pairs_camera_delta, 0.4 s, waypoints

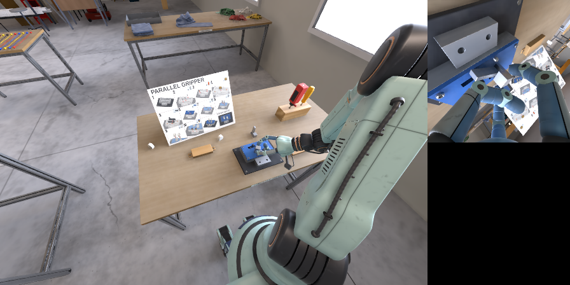R 228 34 697, -72 17 67, -61 -62 -50, 38, tips 0 28 102, 23 13 147, -23 14 146. Base. Camera 658, 0 -58 -81

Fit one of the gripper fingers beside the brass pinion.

position x=+0 y=+0 z=+0 grip=-10 thumb thumb_x=+0 thumb_y=+0 thumb_z=+0 index index_x=-8 index_y=-4 index_z=+2 middle middle_x=+7 middle_y=-5 middle_z=+2
